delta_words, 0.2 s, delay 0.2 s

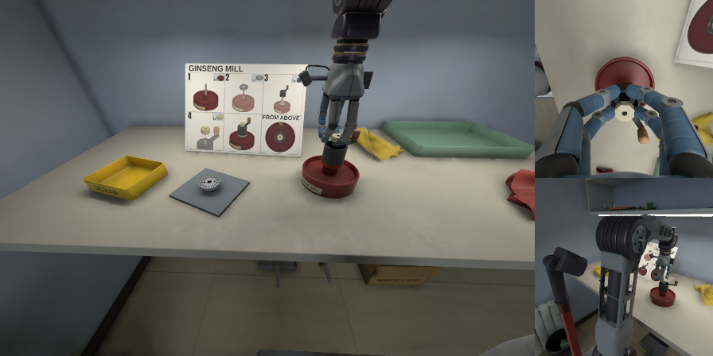R 155 176 407, 0 100 -1, 1 1 100, 6, tips 18 -12 144, 18 10 144, -18 21 146, -18 -20 146. Camera 317, 0 60 80, 100 0 0

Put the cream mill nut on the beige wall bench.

R right 8 up 1 near 14 ccw 57 close 1t500501500i500500500m500490497r500510497
